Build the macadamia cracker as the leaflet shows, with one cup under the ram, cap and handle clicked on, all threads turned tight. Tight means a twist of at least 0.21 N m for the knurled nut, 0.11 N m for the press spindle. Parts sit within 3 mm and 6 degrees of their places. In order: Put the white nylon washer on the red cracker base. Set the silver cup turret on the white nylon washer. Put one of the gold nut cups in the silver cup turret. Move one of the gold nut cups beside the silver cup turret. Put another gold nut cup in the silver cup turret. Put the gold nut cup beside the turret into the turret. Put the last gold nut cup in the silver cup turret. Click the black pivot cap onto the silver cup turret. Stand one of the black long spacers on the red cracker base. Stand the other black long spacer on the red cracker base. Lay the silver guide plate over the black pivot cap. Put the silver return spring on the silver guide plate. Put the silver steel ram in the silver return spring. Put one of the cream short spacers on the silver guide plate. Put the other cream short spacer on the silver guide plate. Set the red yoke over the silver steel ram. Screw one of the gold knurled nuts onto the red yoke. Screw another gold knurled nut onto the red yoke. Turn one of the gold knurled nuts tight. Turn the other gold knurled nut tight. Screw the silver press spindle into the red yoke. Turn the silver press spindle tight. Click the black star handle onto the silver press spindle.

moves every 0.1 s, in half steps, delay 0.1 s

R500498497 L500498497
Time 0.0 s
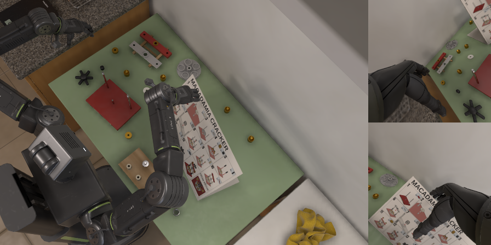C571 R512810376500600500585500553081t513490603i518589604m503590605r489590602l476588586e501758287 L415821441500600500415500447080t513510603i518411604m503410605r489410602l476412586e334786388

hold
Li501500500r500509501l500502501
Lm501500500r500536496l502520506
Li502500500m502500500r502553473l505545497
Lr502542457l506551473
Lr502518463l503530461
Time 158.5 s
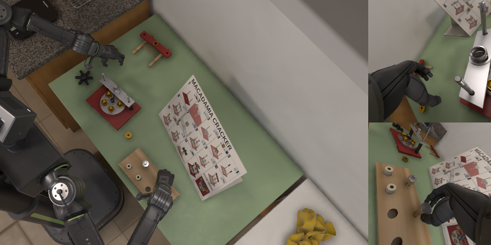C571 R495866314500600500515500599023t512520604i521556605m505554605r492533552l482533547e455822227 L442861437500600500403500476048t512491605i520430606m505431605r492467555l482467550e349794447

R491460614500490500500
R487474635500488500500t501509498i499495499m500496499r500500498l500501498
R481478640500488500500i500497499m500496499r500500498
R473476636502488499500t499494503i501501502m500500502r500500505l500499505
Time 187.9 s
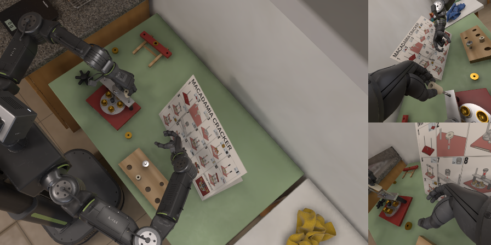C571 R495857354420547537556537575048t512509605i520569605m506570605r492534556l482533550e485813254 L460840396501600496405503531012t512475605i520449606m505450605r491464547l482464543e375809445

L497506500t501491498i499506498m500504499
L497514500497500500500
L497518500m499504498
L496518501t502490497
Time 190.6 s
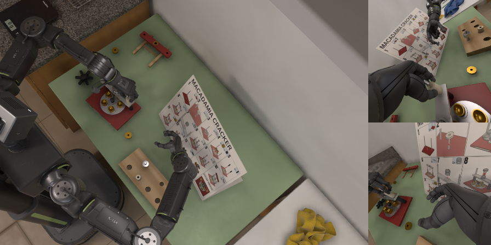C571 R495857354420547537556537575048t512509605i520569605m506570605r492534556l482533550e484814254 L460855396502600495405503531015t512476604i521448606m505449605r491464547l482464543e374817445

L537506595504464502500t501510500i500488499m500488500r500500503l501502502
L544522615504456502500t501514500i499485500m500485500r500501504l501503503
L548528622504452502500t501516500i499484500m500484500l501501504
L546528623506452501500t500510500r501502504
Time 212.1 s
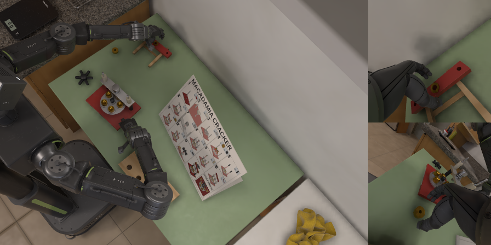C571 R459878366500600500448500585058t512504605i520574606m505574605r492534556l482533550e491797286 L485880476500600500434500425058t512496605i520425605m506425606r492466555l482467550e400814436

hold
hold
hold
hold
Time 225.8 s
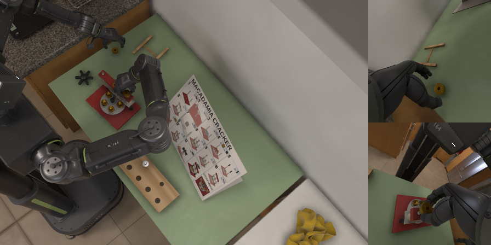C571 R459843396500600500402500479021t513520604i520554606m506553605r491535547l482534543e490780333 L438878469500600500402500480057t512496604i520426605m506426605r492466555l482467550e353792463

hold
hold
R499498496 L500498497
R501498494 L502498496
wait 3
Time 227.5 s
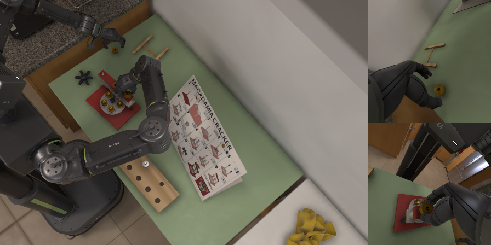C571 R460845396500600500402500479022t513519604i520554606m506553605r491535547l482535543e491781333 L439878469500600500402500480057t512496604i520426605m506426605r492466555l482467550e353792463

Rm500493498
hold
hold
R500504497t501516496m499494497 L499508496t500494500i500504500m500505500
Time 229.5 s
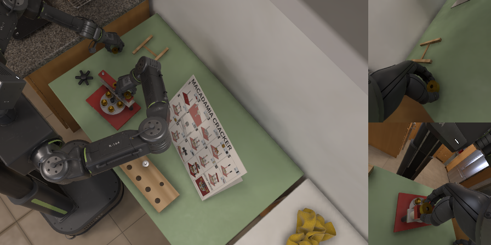C571 R459847396500600500402500479022t513519605i520554606m505553605r491536547l482535543e491783334 L439886468500600500402500480024t512481604i520445605m506445605r492466555l482467550e355798462

L499472496500490500500i499507498r500500498l501499498
L502448489500480500500m500506498r500500498l501499498
L502422476500470500500t501489497r500500498l500500498
L504402459502462499500t501488497r500500498l500500498
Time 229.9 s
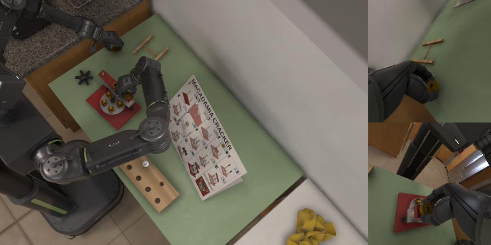C571 R459847396500600500402500479022t513519605i520554606m505553605r491536547l482535543e491783334 L439883468500600499403500476022t513479604i520444605m505445605r492466552l483466547e353797463

L507394440503456500500t501486497i499508498m500506498r500500498l500500498e490472503
Re498496504 L509394423501452502500r500500498
L509396410500452500500r500499498l500499498
L508400401500452500500
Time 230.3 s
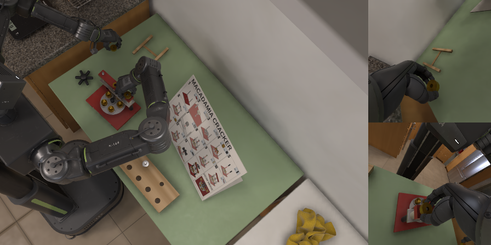C571 R459847396500600500402500479022t513519605i520554605m505553605r491536547l482535543e491783334 L440867461500600500411500454022t512479604i520445605m505445605r492466549l482466545e350794463

L504404396500452500500
L502410393498452501500e580444487
L499414390498452501500r500499499l500499499e597416476
L492416390500452503500e605372460
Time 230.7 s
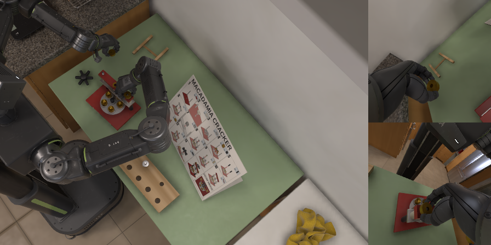C571 R459847396500600500402500479022t513519605i520554605m505553605r491536547l482535543e490782334 L441851445501600500427501432022t512479604i520445605m505445605r492466548l482465543e357788463

L478418391500452503500e603340437
L466430403501452502500e589332419
L458448421501450502500e573350411
L463480445501450502500e565392418
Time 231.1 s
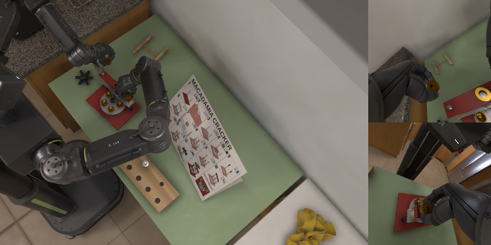C571 R460847396500600500402500479022t513519605i520554605m505553605r491536547l482535543e490782334 L439838428502600499447500415022t512479604i520445605m505445605r492465547l482465542e373766455

L474510469500452503500e562436430
L486532485500456503500e560468444
L495538494500462503500e555484453
L498534497500470503500e544488459
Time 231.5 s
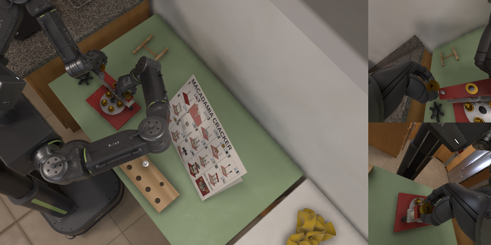C571 R460847396500600500402500479022t512519605i520554605m505553605r491536547l482535543e490782334 L434838421502600500472500404022t512479604i520445605m505445605r492465547l482465542e383752443

L499522498501480502500e533488467
L499512498500488500500e520490477
hold
hold
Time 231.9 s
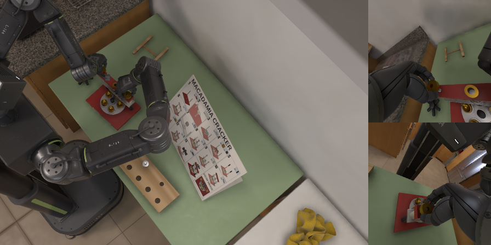C571 R460847396500600500402500479022t512519605i520554605m505553605r491536547l482535543e490782334 L434842421501600500485500401022t512479604i520445605m505445605r492465547l482465542e389750437

hold
hold
L496500495
L495502494
L495506494
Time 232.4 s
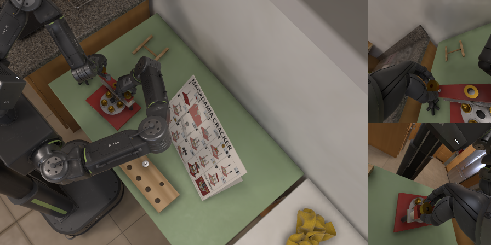C571 R460847396500600500402500479022t512519605i520554605m505553605r491536547l482535543e490782334 L434843421501600500486500401022t512479604i520445605m505445605r492465547l482465542e390749437

L498508497
L499510498
L499512498
L499510498
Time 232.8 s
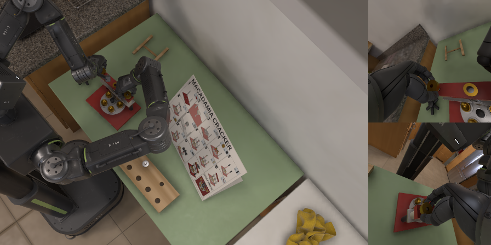C571 R460847396500600500402500479022t512519605i520554605m505553605r491536547l482535543e490782334 L434844421501600500486500401022t512479604i520445605m505445605r492465547l482465542e390750437

Rm499494498 L499508498
hold
hold
L498500497
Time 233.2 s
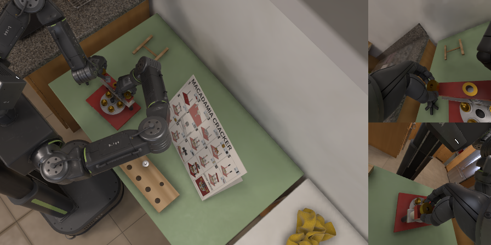C571 R460847396500600500402500479022t512519605i520554605m504554605r491536547l482535543e490782334 L434846421501600500486500401022t512479604i520444605m505445605r492465547l482465542e391751437

hold
hold
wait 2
L499504498
L499508498
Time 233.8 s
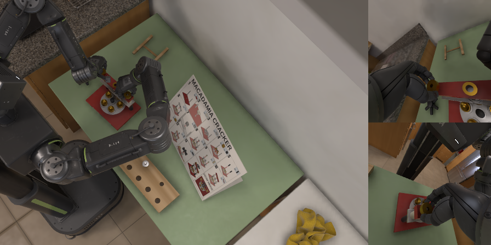C571 R460847396500600500402500479022t512519605i520554605m504554605r491536547l482535543e490782334 L433846421501600500486500401022t512479604i520444605m505445605r492465547l482465542e391751437

L499508498
hold
hold
Li498509497r499499500
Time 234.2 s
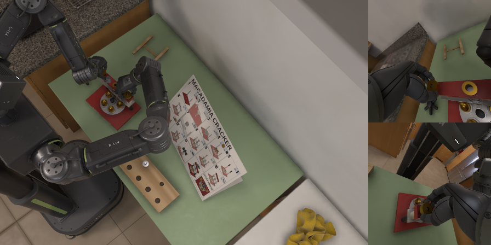C571 R460847396500600500402500479022t512519605i520554606m504554605r491536547l482535543e490782334 L434847421501600500486500401022t512479604i520444605m505445605r491464547l482465542e392752437

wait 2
R499500498500524500500 L499500496500524500500
R499500498502550499500 L499500496500550500500
R499500498502588499500e518488434 L500500497500588500500e452486526
R500500497502616499500 L499500496500616500500e418508560
R502500499500636500500e510454414 L499498496500636500500e380546596
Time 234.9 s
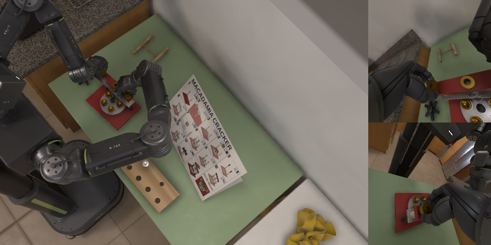C571 R460847396501600500400501501022t512519605i520554605m504554605r491536547l482535543e492781329 L434847421501600500465500406022t512479604i519444605m505445605r491464547l482465542e389751439

R502500499501638502500 L499498496500638500500e356580612
R500498500502614503500 L498498497500614497500e372580590
R500498497502584503500e491446474 L499498498500584497500e405562557
R500498497502560503500 L499498498500560497500e433542534
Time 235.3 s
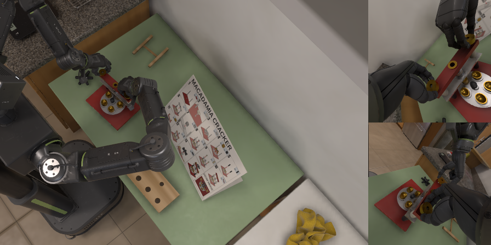C571 R460847397502600499426502567022t513520605i520554605m504554605r491536547l482535543e493772317 L434847421499600499411499454022t511479604i519444605m505444605r491464547l482465542e369760454

R499500498501550502500 L499498498499548498500e451534522
R499500498502546499500i498489497 L499498498499544498500e459526516
R499498498502546499500t502514496i498491497m501495498e457414546 L498500497500544500500e467520513
R499500496500544500500t502512497m501496499 L498500497500544500500e474516509
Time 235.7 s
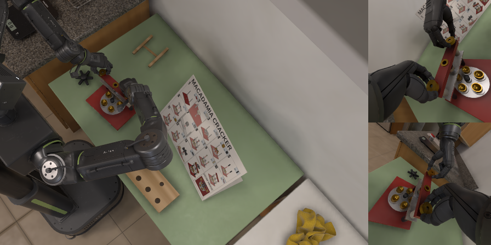C571 R460847396500600500451500587022t513520605i520554605m504554605r491536547l482535543e489762318 L434847421500600500401500484022t512479604i519444605m505445605r491464547l482465542e359766458

R496500495498544501500e494488505 L498500497500544500500e479510506
R496500495500544503500i499492498 L499500496500546500500
R498500497501546502500 L499500496500546500500e498482494
R500498497502548499500t503514497m500495498e539586458 L498498494500546500500
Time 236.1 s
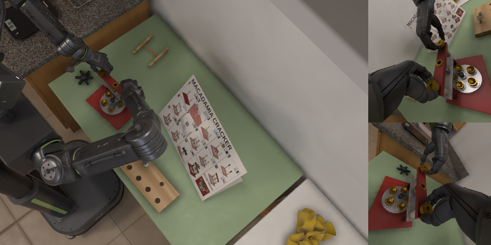C571 R460848396500600499474501596023t512519604i520554605m505554606r491536547l482535543e487756320 L434847421500600500400500509022t512479604i519444605m505445605r491464547l482465542e356767459

R500500497502548499500t504515497i499491498m500493498 L496500495500544500500
R500500497502548499500t504517496i498490497 L498500497500546500500e530450477
R500500497500552500500t505517496 L499500498500548500500e518482491
R499500496500556500500 L500498497500552500500
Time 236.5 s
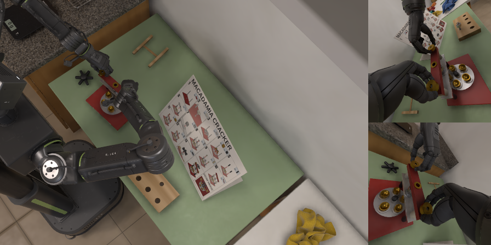C571 R460847397501600500500500600022t512519604i521554606m506554606r491536547l482535543e492768315 L434847420499600500406500535022t511479604i519444605m505445605r491464547l482465542e358761457

R500500497500558500500m499493497 L500498497499556498500e479586531
R499500498500560500500 L498500497499560498500e474606535
R499500498500568500500 L498500497499570498500
R498500497500592500500e489506574 L498500497500594500500
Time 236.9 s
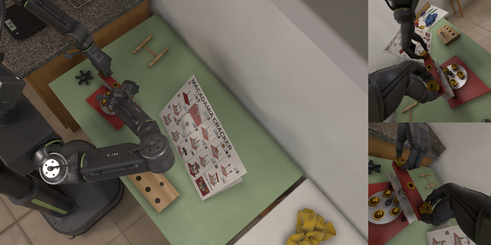C571 R460847396501600500530500595022t513520605i520554606m505553606r491536547l482535543e493772317 L434847420499600500420500561022t512480605i519445605m505446605r491464547l482465542e356769460

R499500496498618501500e466472614 L498500497500618500500
R498500497497636500500e438432643 L498498497497636500500
R498500497498630497500e418418643 L498498497497630500500e592534485
R498498497499592496500t502516496m500495498 L498498497497592500500
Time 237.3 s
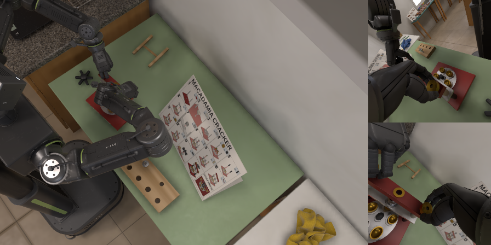C571 R461848396499600500577501563022t513520605i520554606m505553605r491536547l482535543e489769331 L434847420499600501467499594022t513480605i519445605m505446605r491464547l482465542e361781461

R498498497499550496500e460468556 L498498497
L498498497500518500500
hold
Lt501485495i499507498m501505498
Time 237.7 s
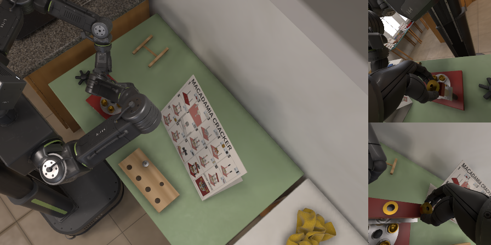C571 R461847396501600500596499528022t512519605i520554606m504554605r491536547l482535543e480761344 L434847420499600500507501600022t513480605i519445605m505446605r491464547l482465542e369784460

Rt502513497i499492498m500496499 Lt501486496m500504498
R498498497500490500500t501506499i500496499m500498499e493484498 L499498498502488499500t500494499i500503500m500502500
R496496498500472500500t500499500i500501500m500500499e492470489 L497494500502470499500t500500501i500499500m499500500
R496494498501436502500m500501500 L497494500502436499500t500501500m500499500e453482511
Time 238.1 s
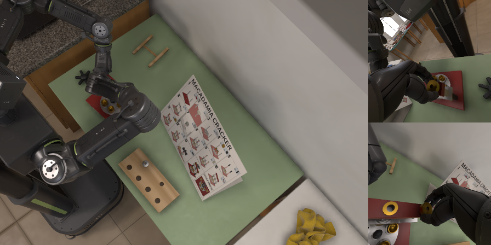C571 R461847396501600500596499528023t512519605i520554606m504554606r491536547l482535543e480761344 L434847420499600499507501600022t512480604i519445605m505446605r491464547l482465542e369784460

R496494498501400502500t500498500i499501500m500502500e535494418 L497496500502398499500t501501500i500498500m500498500
R495496496500372503500t500498500i500502500m500502500e565534378 L498498501502372499500t501502500i500498500m500498500
R496498495500362500500t500496500i500503500m500503500e575572355 L500498500502360499500t501503500i500497500m500497500
R499498496502372499500t500498500i500505500m501506500r500498502l500499503e562580367 L500496497499372498500i500497500m500498499
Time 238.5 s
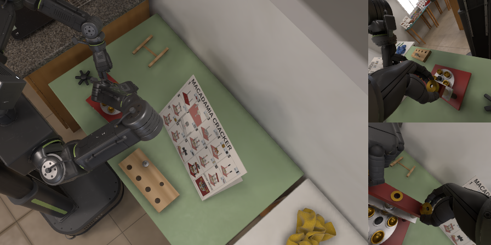C571 R460847396500600499573501568028t513517605i520558606m504557606r491536547l482535543e484758334 L434847421499600501461498592027t512482605i519442605m505442606r491464547l482465542e360779461

R502498496504394499500t500500499i500504499m501505499r500497503l501498504e542568393 L500494497498394497500
R503498498503414500500t500501500i500502499m501503499r500499505l501497504e523546425 L496494495496416495500t500500499m500498500r500501502l500501502e517406467
R502498499503426500500t500501500m501500500r500500503l500499503 L494496495498428497500t500499500r500502503l500501503e502470489
R500500500501428502500i500499500m500499500r500500502l500500503 L495498494497430500500r501503504l501502505e478540517
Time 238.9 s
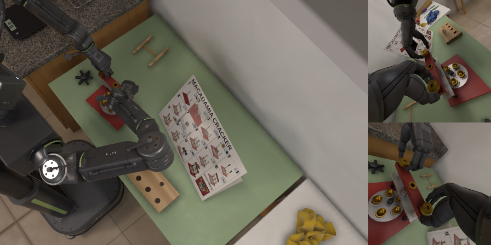C571 R460847396501600499517501598034t513516604i520562605m505563605r491534550l482533546e492769316 L434847421499600501413499550032t513485604i519439605m505440605r491464548l482465543e358762457

R497498500501428502500t500501500r500500502 L499498498499428498500r500501505l500501502e472580529
R498498501501428502500e483454518 L500498503500424497500t500499500l501502503
R502496503503430500500r500500502e501504502 L501496504500424497500r500499503
R502498503502420499500r500500502l500500501e522570486 L501496502500416497500r500500502l501501502
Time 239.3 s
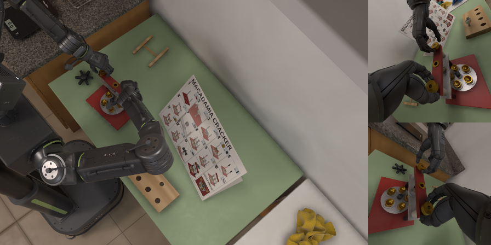C571 R460847395500600498476502597033t513517604i520562605m505562605r491534553l482533549e491764315 L433847420499600500401499513032t513484605i519439605m505439605r492466553l482467547e354770460

R502500499502400499500 L503498498502398499500l500500501
R499500496501376502500 L502500496502378499500r500500501e598502483
R499498496501360504500 L502500496502362499500l500499501e636460457
R496496498501352504500l501500500 L499498496502356499500e661414418
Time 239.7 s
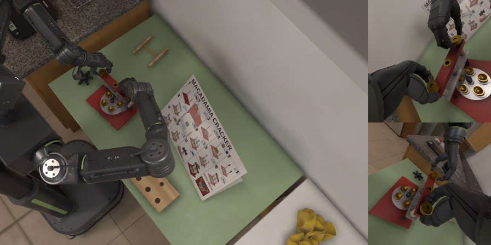C571 R461847396502600499432503573032t513517604i520562605m505562605r491534555l482533550e494777314 L434847420499600499408499460031t513483605i519439605m505439605r492466555l482468549e361775461

R493496498501350504500e483534606 L499498498503352500500e662388386
R493496498501362504500e474502611 L497496500504364502500e636396381
R496496498501404502500 L496494501506404501500
hold
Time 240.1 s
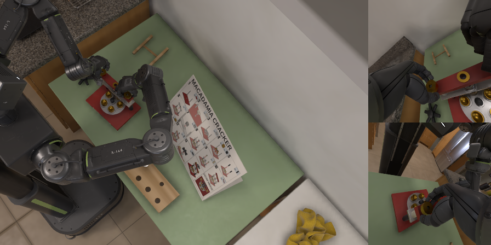C571 R460847396500600500400500501033t513517604i520562605m505562605r492534555l482533550e493785328 L434847420500600498465498406031t513483605i519439605m505439605r492466556l482467550e385761447

hold
hold
hold
L499500498
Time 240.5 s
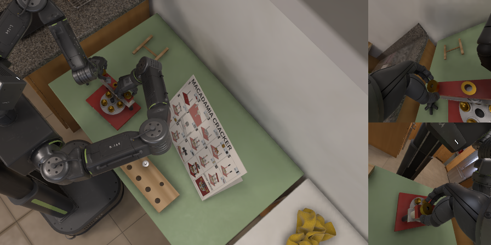C571 R460847396500600501402500479033t513517604i520562605m505562605r492534555l482533550e491783333 L434847420500600500486500401031t513483605i519439605m505439605r492466556l482467550e391757441

hold
hold
L497502500
hold
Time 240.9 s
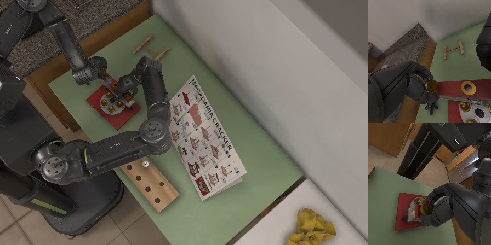C571 R460847396500600500402500479033t513517604i520562605m505562605r492534555l482533550e491783333 L434847420500600500486500401031t513483605i519439605m505439605r492466556l482467550e391757441

hold
hold
R497500500500502500500t500501500i500499500m500499500 L497498500500502500500t500499500i501501500m500501500e501488492
R496500501500508500500t500505500i500495500m500495500 L497498500500506500500t500495500i501505500m500505500e500480487
R496500501500518500500 L497498500500518500500e496472485
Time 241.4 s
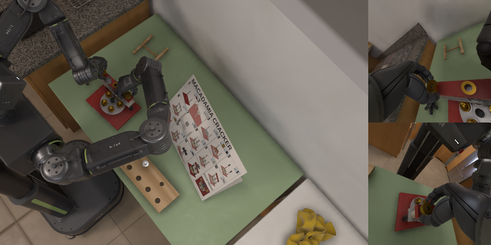C571 R460847396500600500402500479032t513517604i520561605m505562605r492534555l482533550e491783333 L434847420500600500486500401031t513483605i520439605m505439605r492466556l482467550e391757441

R497498500500536500500t500505500i500495500m500495500 L497500500500534500500t500495500i500505500m500505500
R499498498500572500500t500499500i499500500m500495500e513484448 L497500500500572500500t500499500i499501500m500501500
R499498498500608500500t500501500i500499500m500499500 L497500500498606501500t500494499i499504499m500503499r500500499l500500499e426496549
R499500498500634500500t501507498i499496499m500498499r500500499l500500499 L496498498498634501500t500488496i499506498m500505497r500500497l500500498e387530583
